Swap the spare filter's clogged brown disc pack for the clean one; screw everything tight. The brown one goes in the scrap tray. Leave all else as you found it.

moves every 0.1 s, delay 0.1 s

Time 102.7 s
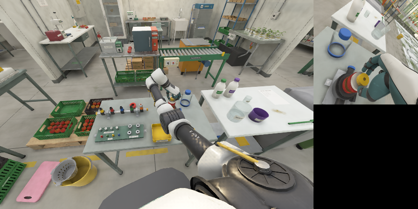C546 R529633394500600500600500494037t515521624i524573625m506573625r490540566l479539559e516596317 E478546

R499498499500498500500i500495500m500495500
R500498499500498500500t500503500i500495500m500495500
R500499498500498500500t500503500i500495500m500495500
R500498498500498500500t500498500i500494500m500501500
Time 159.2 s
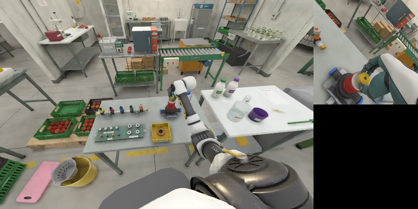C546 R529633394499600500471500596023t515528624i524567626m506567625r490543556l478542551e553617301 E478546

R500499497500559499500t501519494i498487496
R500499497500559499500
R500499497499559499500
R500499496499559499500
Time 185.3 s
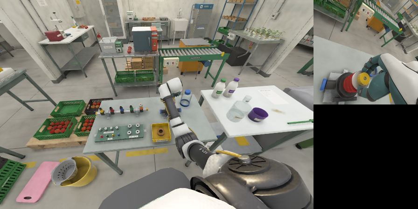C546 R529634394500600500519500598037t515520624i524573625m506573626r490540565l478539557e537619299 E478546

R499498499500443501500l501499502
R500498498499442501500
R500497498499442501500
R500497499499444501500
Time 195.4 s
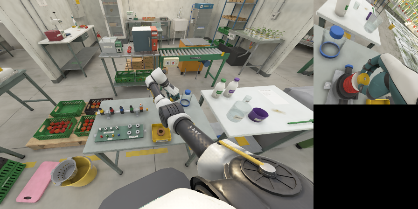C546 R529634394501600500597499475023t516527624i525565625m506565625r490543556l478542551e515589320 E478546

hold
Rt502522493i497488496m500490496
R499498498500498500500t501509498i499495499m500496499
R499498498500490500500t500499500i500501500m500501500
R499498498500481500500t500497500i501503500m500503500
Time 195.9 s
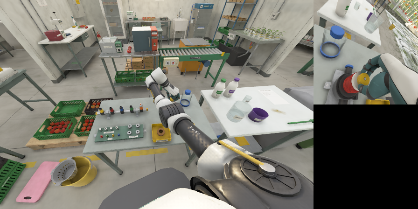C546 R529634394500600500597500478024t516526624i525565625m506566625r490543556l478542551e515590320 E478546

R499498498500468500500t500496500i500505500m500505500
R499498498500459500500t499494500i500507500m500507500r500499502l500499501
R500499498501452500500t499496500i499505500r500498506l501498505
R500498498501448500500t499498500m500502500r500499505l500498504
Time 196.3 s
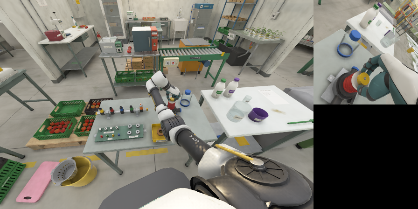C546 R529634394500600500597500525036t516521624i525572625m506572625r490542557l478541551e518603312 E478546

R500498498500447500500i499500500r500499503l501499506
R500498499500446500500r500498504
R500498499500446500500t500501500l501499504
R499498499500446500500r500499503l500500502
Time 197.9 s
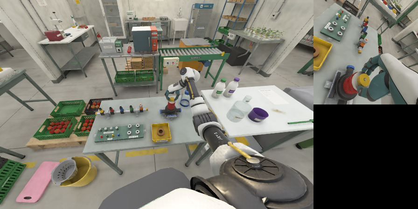C546 R528634394499600499401499516036t515521624i524573625m506572625r490540566l479539560e554601315 E478546

R501497498500500500500
hold
R499498500
hold
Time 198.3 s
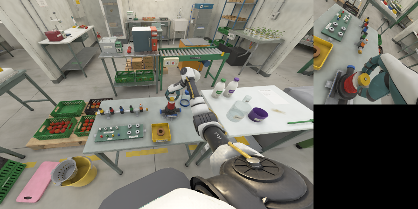C546 R529634394499600499401499516037t515521624i524573625m507573625r490540566l479539560e554601316 E478546

hold
R500498498501501499500t500505500i500495500m500495500
hold
R500498498500502500500i500495500
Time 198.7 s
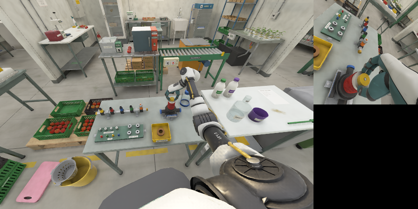C546 R529634394500600500401500517032t515523624i524570625m507571625r490540566l479539560e554601316 E478546

R499498499500502500500t500504500i500495500m500495500
R499498499500502500500t500499500i500495500m499500500
R499498498500504500500t499500500i500499500m499500500
R500498498500511500500t501517496i499493498m499493498r500500499l500500499
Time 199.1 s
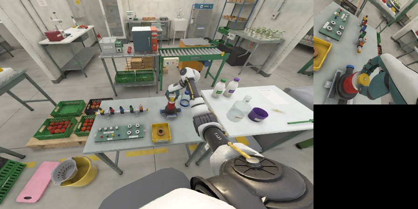C546 R528634394500600500402500519027t515524625i524566626m506568625r490540566l479539560e554601315 E478546

R500499498500521500500t503532488i498487495m500485494r500500497l501500497
R500499498500535500500t503527491m500488495
R499498498500547500500t504526491m500488495r500500497l501501497
R499498499500553500500t504528489i497485495m499486494r500500497l501500497
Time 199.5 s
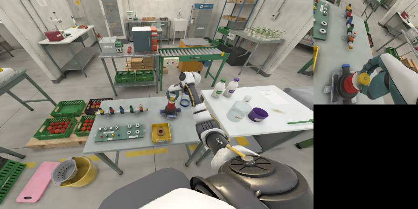C546 R529634394500600499415500553023t514528624i524566625m506567625r490540563l479539557e558607310 E478546

R499498499500554500500t505531487i497483494m499484493
R499498499500554499500t505535484i497481493m499482492r500500497l500500498
R499498499500554499500t506537483i497480493m500481492r500500497l500500498
R499498499500554499500t506538482i496479492m500481491l500500498
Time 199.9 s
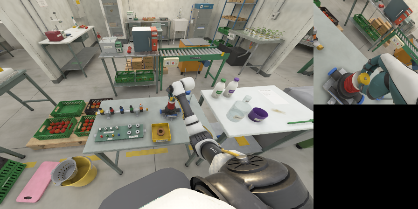C546 R529634394499600499475500597022t514529624i525565625m506567625r491540560l479539554e551617301 E478546

R500498499500555499500r499501498l500501498
R500498499500554499500t508538482
R501498499500555499500
R501498498500555499500t510538482m498480491r500501499l500501499
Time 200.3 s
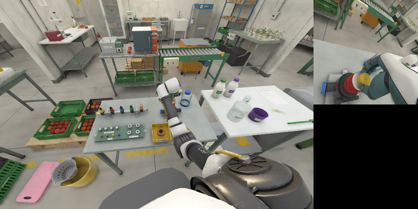C546 R529634394499600500548500588022t511529624i524565625m507567625r490541557l479540552e533619300 E478546

R501498498500555499500
R501498498499555499500t512538481r500501499l500501499
R501497497499551499500
R501497496500534499500t514538481r500502499
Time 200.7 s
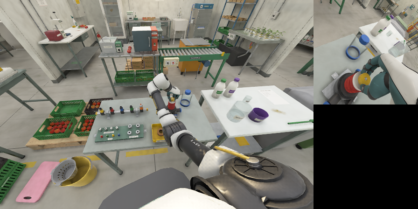C546 R529634395500600500595500531022t509529623i524564625m506567625r490542556l478541551e520608308 E478546

R501497495500515500500
hold
Rt518538481m499478490
hold
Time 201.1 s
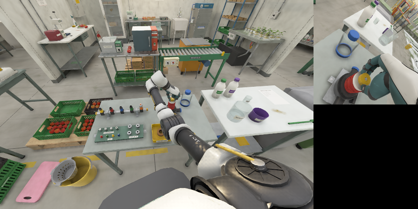C546 R529634394500600501599500511021t508529623i525564625m507567625r490543556l478542551e517602312 E478546

Rt510521494i498490497m499489496
R501497496499500500500t499500500i499500500m499500500
R501497496499499500500t499498500i499502500m499502500
R501497496t499496500i499504500m499504500
R500497497500489501500t501490500i500510500m499511500r500499502l500499501
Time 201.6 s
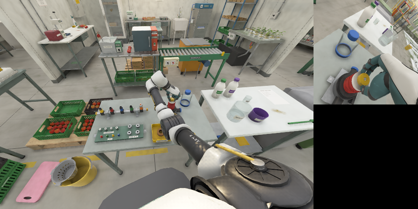C546 R529634394501600500599499512027t508526624i525567625m507569625r490543556l478542551e517602312 E478546

R499498499500472501500t504482500i500519500m500515500r500496504l501497503
R499500499500459500500t505486501i499515500m500510500r500499505l501498505
R500499499500455500500t505493501i499507500r500499503l500499503
R500498499500454500500t503499500r500501505l500500502
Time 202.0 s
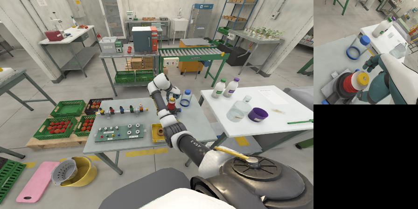C546 R529634394500600500586500551058t512510624i524584625m507583625r490541560l479539555e521609307 E478546

R500498499501455500500t502501500l500500502
R500498499501454500500
R499498498500454500500r500500502
R499493499500464500500l500500502
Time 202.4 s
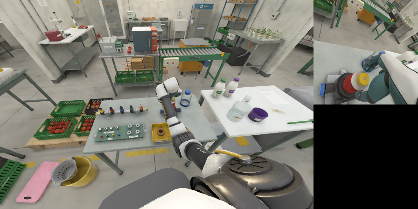C546 R529634394500600500538500592057t515511624i524583625m506583625r490541564l478539557e531618300 E478546

R499486499500480500500r500499501
R502480501500492500500r500499501
R507478505500495500500l501500501
R518480514500493500500
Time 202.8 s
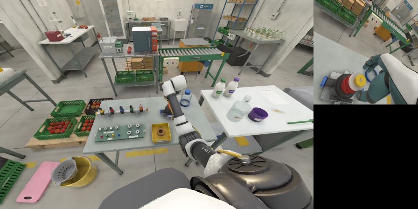C546 R529628395500600500512500599057t515511624i524583625m506583625r490540566l478539559e539618301 E478546

R531486524500489500500
R541490531500487501500
R544494533500487501500
R543496533501487500500
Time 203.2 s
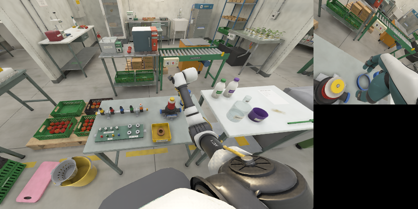C546 R543624405500600499496501600057t515511624i524583625m506583625r490540566l479539559e550610308 E478546

R543499534501486500500
R538501530501488500500
R533504526501490500500
R527507521501491500500
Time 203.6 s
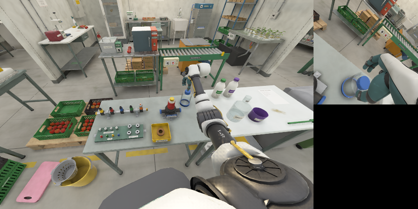C546 R559624419499600499478501598057t515511624i524583625m506583625r490540566l479539559e558597318 E478546

R518509513501494500500
R508511505
R502509500
hold
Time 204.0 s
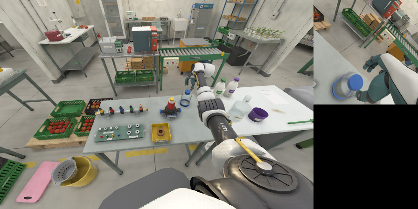C546 R566629424499600500471500596057t515511624i524583625m506583625r490540566l479539559e557586324 E478546

hold
hold
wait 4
R499504497
R499512497
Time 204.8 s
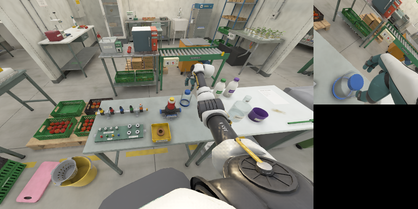C546 R566630424499600500471500596057t515511624i524583625m506583625r490540566l479539559e557586324 E478546

R499520497
R500524498
R500521498
R499514498
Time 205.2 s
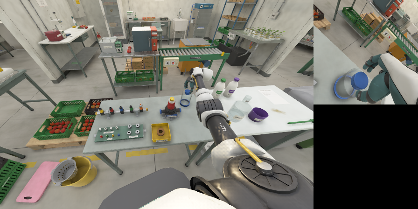C546 R566638424499600500471500596057t515511624i524583625m506583625r490540566l479539559e556586324 E478546

R499506497
hold
hold
hold
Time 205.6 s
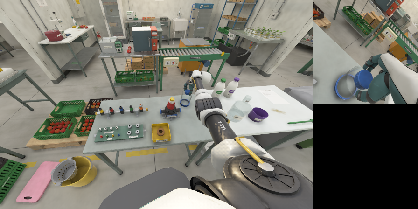C546 R566642424499600500471500596057t515511624i524583625m506583625r490540566l479539559e555585325 E478546

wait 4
R499497496500499500500t500505500i500495500m500495500
R499497496500498500500
R500497497t500505500i500495500m500495500
R500497497500498500500t500504500i500495500m500495500
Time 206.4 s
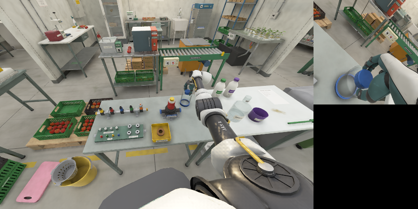C546 R566642424499600500470500595049t515515624i524579625m506579625r490540566l479539559e555585325 E478546

R499497497500498500500t500504500i500495500m500495500
R499497497500498500500t500504500i500495500m500495500
R499497497500498500500t500507499m500497499
Rt502522495i499490498m500491497r500500498l500500498
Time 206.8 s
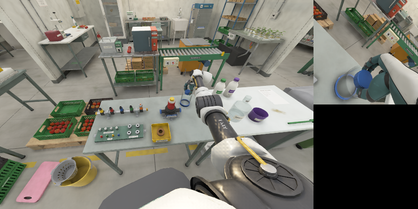C546 R566642424499600500467500594043t515516625i524575626m506575626r490540566l479539559e554582326 E478546

R499497496501498500500t503536489i498484496m499484494r500500497
R498497496501498500500t504539487i498481495m499482494l501500497
R499497496500498499500t504539486i497479494m499480493r500500497
R499496497i497478494r500500497l501501498
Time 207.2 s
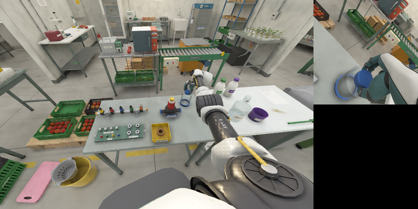C546 R566642424499600500465500594039t515520624i524574626m506574625r490540563l479539557e554581326 E478546

R499489497500501500500m500480493l500500498
R498479496500502500500r500500497l500500498
R498466494500496500500
R496454493500488500500t504539486r500500497l500501498
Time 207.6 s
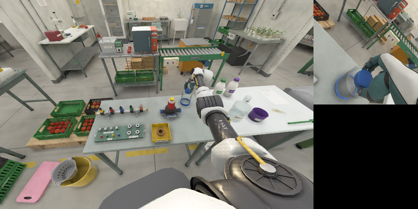C546 R566637424500600499465500594039t515519624i524574625m506574625r491540560l479539554e555583325 E478546

R492447491501483500500
R487448488500481500500
R482452484500480500500r499501499l500501499
R478454482500480501500
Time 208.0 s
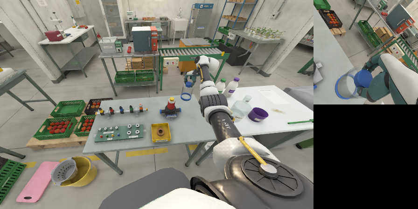C546 R563618421500600500444500583039t515519624i524574625m506574625r491540558l479540552e558581326 E478546

R474458478500481501500
R472460475500481501500r500501499l500501499
R469465472499481500500
R467470471499481500500
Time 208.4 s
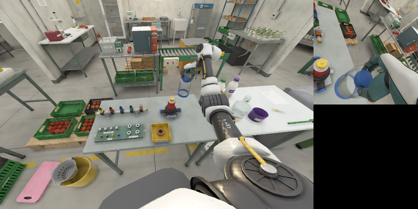C546 R552602413500600501424500565039t515519624i524574625m506574625r490541557l478542551e560580325 E478546

R463474470499480501500r500502499
R462479469499480501500
R461485469499481501500
R463491470500483500500
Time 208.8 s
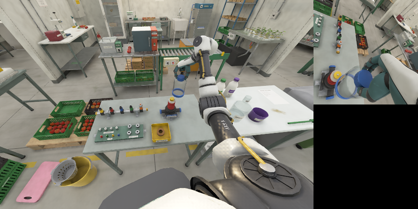C546 R538593401500600500409500542039t515519624i524574625m506574625r490543556l478542551e558583325 E478546

R473499477500489500500
R483505486499495501500
R492504493499493501500
R497501497499490501500
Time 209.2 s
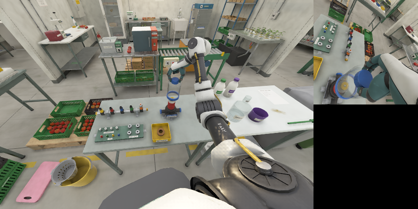C546 R529594394500600500404500529039t515519624i524574625m506574625r490543556l478542551e556588324 E478546

R499498499500492500500
R499498499500496500500
hold
hold
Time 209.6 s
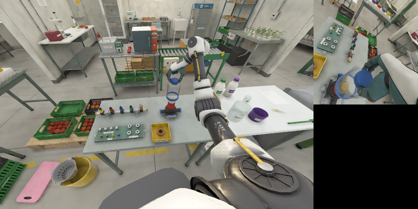C546 R529594394500600499402500519039t515519624i524574625m506574625r490543556l478542551e554586324 E478546

hold
hold
hold
R499499499
hold
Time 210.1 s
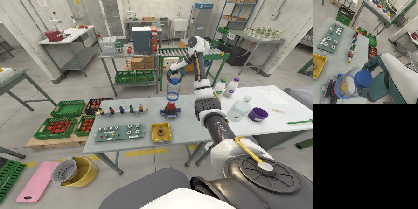C546 R529594394500600499402500519039t515519624i524574625m506574625r490543556l478542551e554586325 E478546

hold
hold
R500504498500498500500
R500512498500494500500
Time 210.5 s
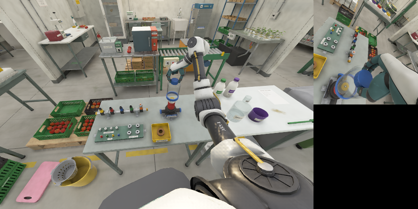C546 R529594394500600499402500519039t515519624i524574625m506574625r490543556l478542551e554586325 E478546

R500525499500489500500
R500534499500485500500
R500540498500483500500
R499539498501483500500
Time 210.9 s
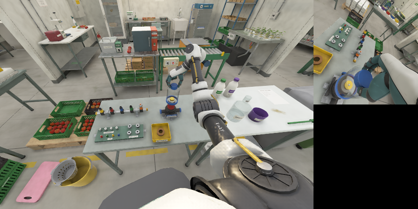C546 R529606394500600499400500502039t515519624i524574625m506574625r490543556l478542551e553587324 E478546

R499532498501485500500
R499523498501489500500
R499514498500493500500
R499509498500495500500
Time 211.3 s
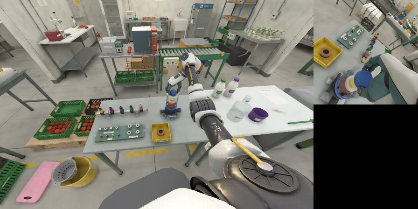C546 R529620394500600500401499483039t515519624i524574625m506574625r490543556l478542551e549588324 E478546

R500506498500496500500
R500506498501497500500
hold
R499499498500499499500
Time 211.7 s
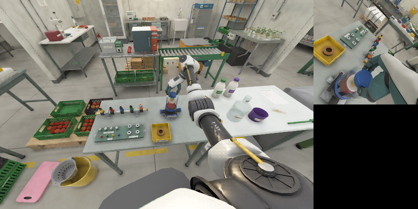C546 R529623394499600500402499478039t514520624i524574625m506574625r490543556l478542551e548587325 E478546

hold
hold
hold
R501499498500516500500
